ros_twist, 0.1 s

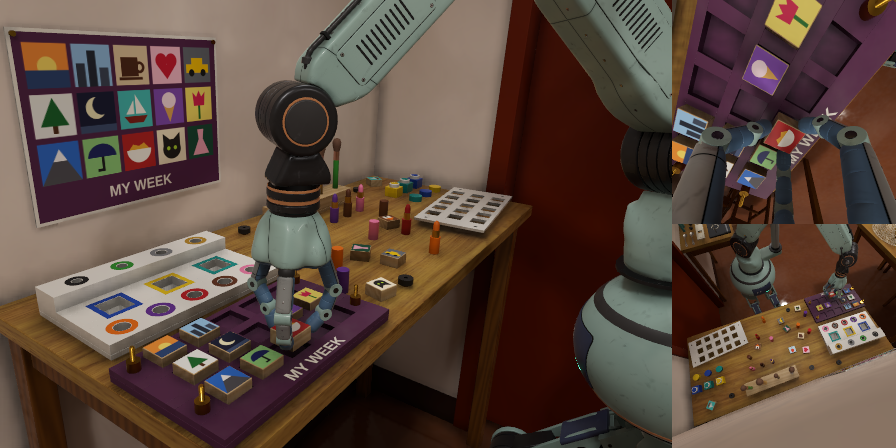R 380 333 48, 1 1 -100, -99 17 -1, 37, tips 0 -24 146, 24 13 146, -24 13 146. Base. Camera 116 808 370, 38 -86 -33, -91 -42 4

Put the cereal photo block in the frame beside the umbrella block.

twist: {linear: {x: 0.001, y: 0.001, z: -0.022}, angular: {x: 0.00, y: 0.00, z: 0.00}}
gripper: {position: 0.022}
thumb: {thumb_x: 0.000, thumb_y: 0.000, thumb_z: 0.000}
index: {index_x: 0.000, index_y: 0.000, index_z: 0.000}
middle: {middle_x: 0.000, middle_y: 0.000, middle_z: 0.000}
cmd_vel: {linear: {x: 0.000, y: 0.000}, angular: {z: 0.00}}
